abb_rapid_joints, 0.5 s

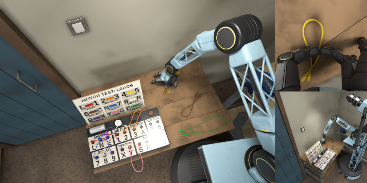R joints -12 58 12 101 -22 18 -21, 680 257 4, 5 8 -100, 51 86 9, 0, tips 0 -15 157, 30 104 171, 0 4 161, -30 104 172. Torso joints 522. Camera 108 483 1172, 42 0 -91, -14 -99 -6
MoveAbsJ [-12.3,58.3,11.6,101.4,-21.5,17.8,-21.0], vmax, fine, tool0;
g_MoveTo 0.0;
Set_thumb [0.0,-14.6,156.8];
Set_index [30.3,103.7,171.2];
Set_middle [0.0,4.2,160.6];
Set_ring [-30.3,104.2,171.8];
Set_torso [522.3];

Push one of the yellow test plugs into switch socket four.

MoveAbsJ [-12.2,57.0,11.9,101.9,-21.2,19.1,-21.0], vmax, fine, tool0;
g_MoveTo 0.6;
Set_thumb [0.0,-2.0,150.4];
Set_index [30.3,95.2,175.6];
Set_middle [0.0,-16.4,145.6];
Set_ring [-30.3,94.4,176.3];
